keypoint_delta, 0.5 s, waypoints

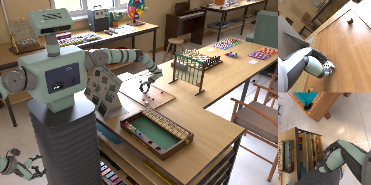R -376 712 665, 44 27 86, 31 85 -43, 28, tips 13 11 104, 13 67 105, 5 37 62. L 57 944 1668, 0 100 0, 97 0 -25, 21, tips 13 -22 104, 20 -56 105, 5 -55 105. Base. Camera 973, 1 50 87, 100 -1 0

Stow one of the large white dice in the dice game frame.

R500500500499496502502504499t500500500i500500500m500500500 L501447464484501502517501500t500490498i500506499m500505499
